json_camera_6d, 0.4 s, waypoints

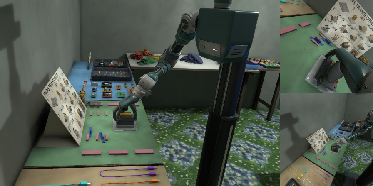R -73 138 1281, -7 94 35, -97 2 -25, 88, tips 15 -6 125, 24 95 127, 6 101 125, -10 43 56, -22 42 51. Base. Camera 644, 7 -93 -35
{"arm": {"position": [-0.073, 0.138, 1.281], "rotation": [0.239, 0.353, -0.904, -0.969, 0.022, -0.247], "gripper": 0.088, "thumb": [0.015, -0.006, 0.125], "index": [0.024, 0.095, 0.127], "middle": [0.006, 0.101, 0.125], "ring": [-0.010, 0.043, 0.056], "little": [-0.022, 0.042, 0.051]}, "base": [0.000, 0.000, 0.000]}

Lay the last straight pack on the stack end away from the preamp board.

{"arm": {"position": [-0.073, 0.138, 1.281], "rotation": [0.239, 0.353, -0.904, -0.969, 0.023, -0.247], "gripper": 0.092, "thumb": [0.015, -0.007, 0.124], "index": [0.024, 0.097, 0.127], "middle": [0.006, 0.103, 0.125], "ring": [-0.010, 0.043, 0.055], "little": [-0.021, 0.041, 0.052]}, "base": [0.000, 0.000, 0.000]}
